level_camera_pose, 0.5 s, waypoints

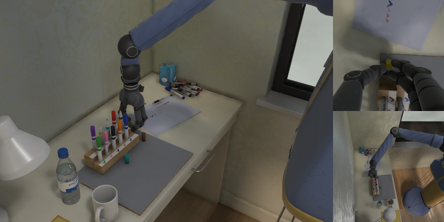R -120 871 1190, 0 100 0, 85 0 -53, 4, tips 0 -15 176, 15 15 179, -15 8 177. Base. Camera 922, 2 56 83, 100 -3 0
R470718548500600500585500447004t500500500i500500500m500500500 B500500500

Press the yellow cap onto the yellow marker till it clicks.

R470712547500600500585500447000t500504499i500494498m500499500
